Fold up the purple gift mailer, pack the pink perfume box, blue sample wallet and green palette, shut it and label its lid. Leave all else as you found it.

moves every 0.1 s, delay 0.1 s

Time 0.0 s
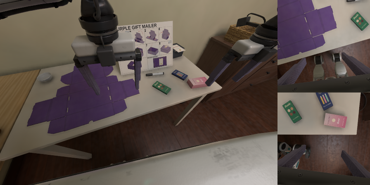C552 R595574324500600500598500519128e632508258 L482564304500600500598500519128e412506280

hold
B498500504
B493500516
B485500531
R499499500 B478499546
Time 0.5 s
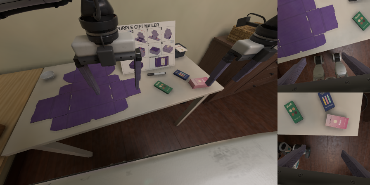C552 R595574324500600500598500519128e632508257 L482564304500600500598500519128e413506282

R499499500 L499499499 B473498557
R499500500 L499500499 B469498565
B467498568
B468498569
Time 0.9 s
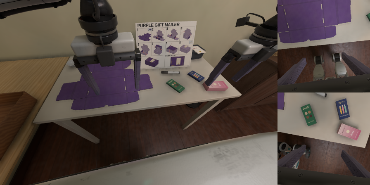C552 R594574324500600500598500519128e633508257 L482564304500600500598500519128e413506284

R500500500 B470498566
B473499559
B477499548
R501500500 B483499535
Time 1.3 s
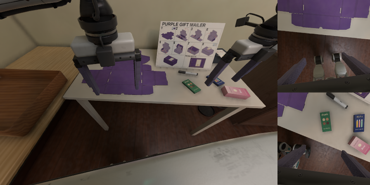C552 R594574324500600500598500519128e632508258 L482564304500600500598500519128e413506283

L501500501 B490499520
R501501500 B500500507
L501500501 B513500500
B528500499
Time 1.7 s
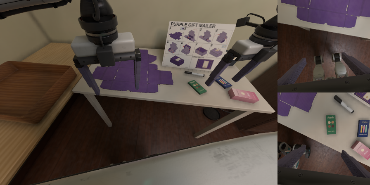C552 R595573324500600500598500519128e632508258 L482563304500600500598500519128e412506280

R500501502 B541500500
B550500500
B554500500
B553500501
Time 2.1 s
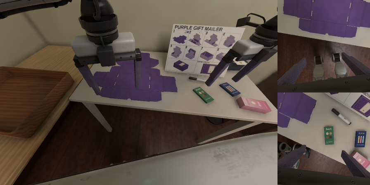C552 R595574324500600500598500519128e633508255 L482563304500600500598500519128e413506277

B547500501
B535500500
B520500500
B507500497
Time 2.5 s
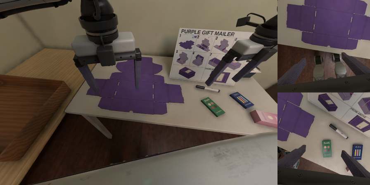C552 R595574323500600500598500519128e632508257 L483564304500600500598500519128e412506278

B504500485
B508500467
R501501500 B515500452
R502501500 L501501502 B518499446
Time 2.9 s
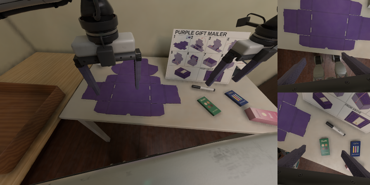C552 R595573324500600500598500519128e631508260 L483563304500600500598500519128e411506278

R501500500 B517499450
B512500463
B506500481
R499499500
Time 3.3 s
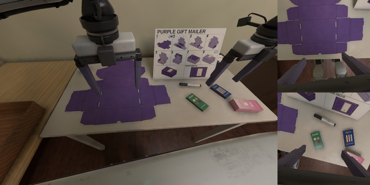C552 R595574323500600500598500519128e632509258 L483564304500600500598500519128e412506279

R499500500 L499500499
hold
hold
hold
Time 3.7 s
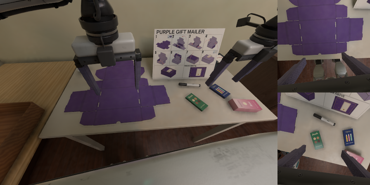C552 R595574324500600500598500519128e632509258 L482564304500600500598500519128e412506280

L481512498500501500460
L461524496500502500460
L453528495500502500460
L454527495500502500500
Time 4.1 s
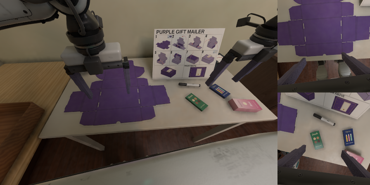C552 R595574324500600500598500519128e632509258 L474569303500600500598500518128e404510277

L456528496500502501460
L456528496500502501460e466517473
L455527495499502500460e469514470
L455527495499502500460
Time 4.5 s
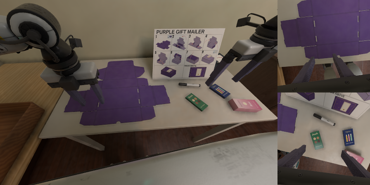C552 R595574324500600500598500519128e632509258 L452583300500600500599500514054e387519266

L455527496500502501460
L455528495500502501475
L455527495
L458525496500502501500
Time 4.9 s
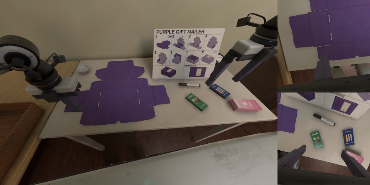C552 R595574324500600500598500519128e632509258 L432595298501600500599499511000e376527252

L474516498
L491505499
hold
hold
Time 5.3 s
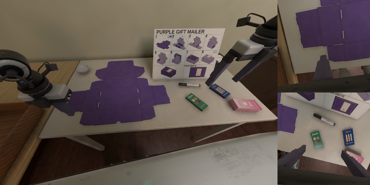C552 R595574324500600500598500519128e632508258 L422601297500600500600500509000e371530243

hold
R500501501
R501502502501499500500
R502504504503497500500
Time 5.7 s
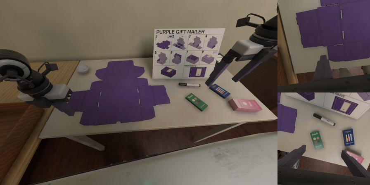C552 R595574324500600500598500519128e632508258 L422600297500600500600500510000e371530243

R502506507504495500500e502503497
R502508510505494499500e502502497
R503509512507493499500e503506496
R502511514509491499500e504510495
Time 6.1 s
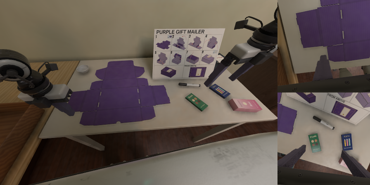C552 R596577327501600507596498527128e633510258 L422600297500600500600500510000e371530243

R501512517510488498500e504512497
R499512519511486498500e504513497
R497512521512484498500e505514495
R493512523514482497500e504516497
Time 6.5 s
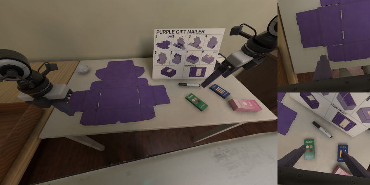C552 R596582335500597523589490544128e635515256 L422600297500600500600500510000e371530243

R487511525515480496500e504517498
R480509526517477496500e503519499
R473507528519476497500e503520499
R465506528520478499500e502521502
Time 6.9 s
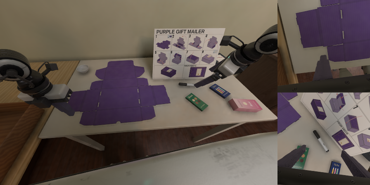C552 R589586346494589545570472566128e637522255 L422600297500600500600500510000e371530243

R459506524519483503500e501517503
R457507518516489509500e501514503
R458510511512495516500
R458511505508500522500
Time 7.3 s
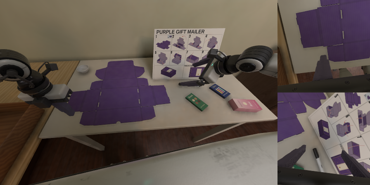C552 R571590356476573563557458570128e637532256 L422600297500600500600500510000e371530243

R458512497504501525500
R456509491501499527500
R453503486502495527500
R446489483509487523500
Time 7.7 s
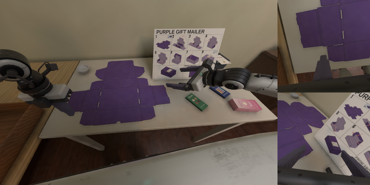C552 R552594354450555567569478569128e637537257 L422600297500600500600500510000e371530243

R440471484522478512500
R443458489534475501500
R448454490539476495500
R450454485541477494500
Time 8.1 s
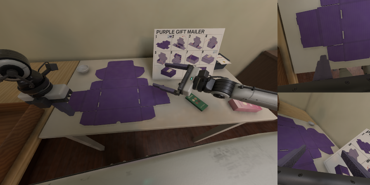C552 R527580348423524560548458577128e635547259 L422600297500600500600500510000e371530243

R449455477542478494500
R449458469543478493500
R451462462544478494500
R454467456545479495500
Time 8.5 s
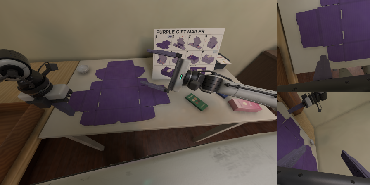C552 R505561336407500537518412545128e630552268 L422600297500600500600500510000e371530243

R457473450546479495500e483503527
R461480446547478495500e482495530
R466488444547477496500e482491530
R473497443546477497500e480488529
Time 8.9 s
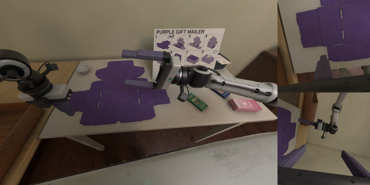C552 R486551314400493501507403479128e623553280 L422600297500600500600500510000e371530243

R479506444545477497500e481484527
R486514447545476497500e480481526
R493521452544475497500e481477524
R499528460543475497500e480474522
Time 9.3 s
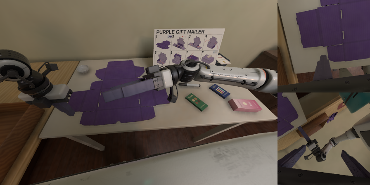C552 R478554289407510465522438425128e614547292 L422601297500600500600500510000e371530243

R505532467541475496500e481472519
R511536476539475496500e482470516
R517537485537475495500e484469512
R521537494535475494500e483468510
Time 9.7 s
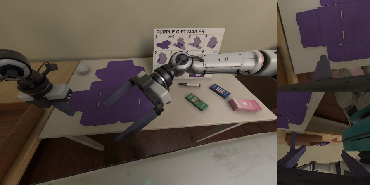C552 R481569276425542448552489415128e606535300 L422600297500600500600500510000e371530243

R524536501533475493500e483468508
R526533509530476492500e483468506
R528529515528478491500e484469503
R529525521526479491500e486469500
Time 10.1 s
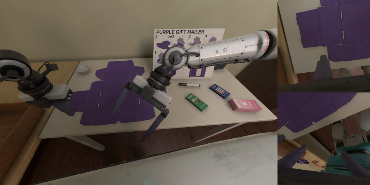C552 R492585278450573454580518442128e600522304 L422601297500600500600500510000e371530243

R529520524524480491500e487471498
R528515526522481490500e489472497
R528511527519483490500e489475496
R526508527517485490500e490477496
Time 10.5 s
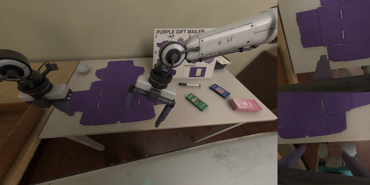C552 R505593289474592472595520477128e594509303 L422600297500600500600500510000e371530243

R524504526515487490500e491479495
R522501524513488491500e492482495
R519500522511490492500e493484495
R516499519509492493500e494486495
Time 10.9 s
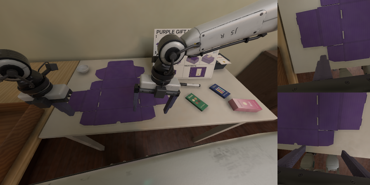C552 R515595300491599489600509500128e591500301 L422600297500600500600500510000e371530243

R513498515507494494500e496490496
R510497511506496495500e497492497
R507498508504497497500e498494498
R503500504
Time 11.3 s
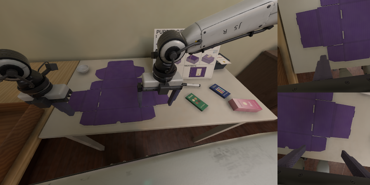C552 R520593306499600499600501508128e589495299 L422600297500600500600500510000e371530243

R501500502
hold
hold
R494513498501500500460
R489525498501499499460
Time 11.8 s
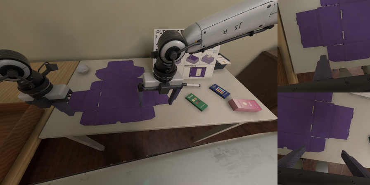C552 R521594307500600500600500509128e589495299 L422601297500600500600500510000e371530243

R491519498500499499460
hold
R500500500500500501460
R501500500500500501460
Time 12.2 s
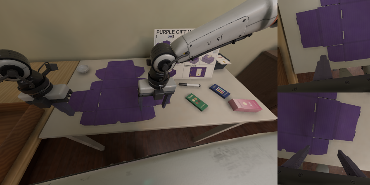C552 R518601307501600500599499510090e583497302 L422601297500600500600500510000e371530243

R500500500500500500460
R500500500500500500460
R500500500500500500469
hold
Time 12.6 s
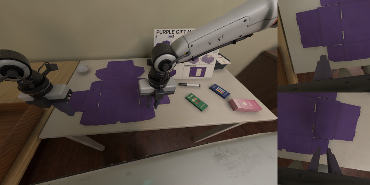C552 R518601307500600500599500510011e584497302 L422601297500600500600500510000e371530243

hold
R499519500 L500518500
R498536500 L501535500
R498535501e492525513 L502533500
